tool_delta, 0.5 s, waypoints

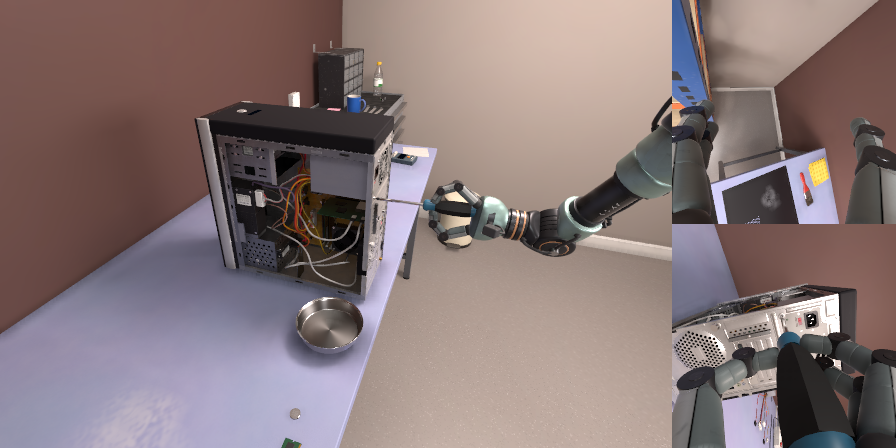R 192 346 631, -95 -5 32, 10 -99 13, 10, tips 0 -11 128, 12 21 130, -12 11 127. L -424 -46 -549, -61 73 -30, -76 -43 49, 126, tips 0 75 145, 12 -74 147, -12 -74 147. Camera 631, 0 52 85, 100 -1 0

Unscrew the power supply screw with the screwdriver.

R498500498502497628490t500509494i500490496m500496498 L500499499
